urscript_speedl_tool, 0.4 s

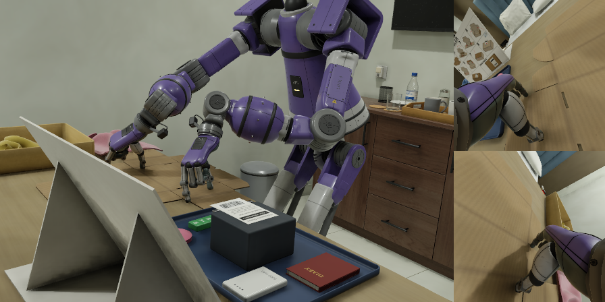R -278 400 1330, -4 91 41, -97 6 -23, 55, tips 15 -1 125, 15 95 125, 6 44 74, -10 40 66. L -53 400 1139, 18 98 -4, 54 -7 84, 55, tips 15 0 124, 14 -96 125, 6 -43 75, -10 -40 66. Base. Camera 417, 1 25 97, 100 -4 0

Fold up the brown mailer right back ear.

speedl(in_tool([0.000, 0.000, 0.000, 0.00, 0.00, 0.00]), a=5) # right
rq_move(124) # right
set_thumb([0.000, 0.000, 0.000]) # right
set_index([0.000, 0.000, 0.000]) # right
set_middle([0.000, 0.000, 0.000]) # right
set_ring([0.000, 0.000, 0.000]) # right
speedl(in_tool([0.000, 0.000, 0.000, 0.00, 0.00, 0.00]), a=5) # left
rq_move(122) # left
set_thumb([0.000, 0.000, 0.000]) # left
set_index([0.000, 0.000, 0.000]) # left
set_middle([0.000, 0.000, 0.000]) # left
set_ring([0.000, 0.000, 0.000]) # left
set_base([-0.096, 0.000, 0.000])
